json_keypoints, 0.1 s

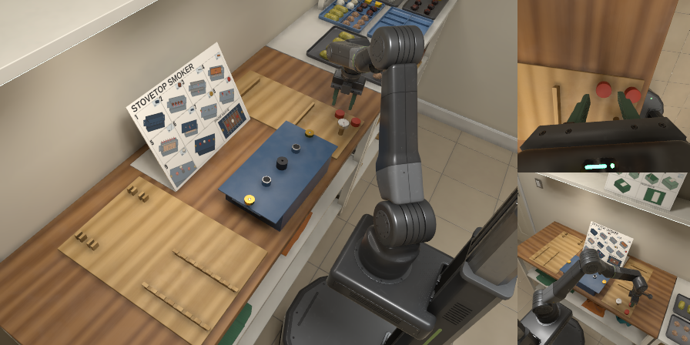R 427 -473 66, 0 0 -100, -98 -22 0, 51. Base. Camera 95 743 1036, 31 -58 -75, -84 -54 7
{"arm": {"points": [427.1, -472.9, 186.0, 461.3, -465.3, 66.0, 392.1, -480.6, 66.1]}, "base": [0.0, 0.0, 0.000]}

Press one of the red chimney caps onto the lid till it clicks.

{"arm": {"points": [427.1, -472.6, 180.1, 461.5, -465.4, 60.0, 392.3, -480.6, 60.1]}, "base": [0.0, 0.2, 0.000]}
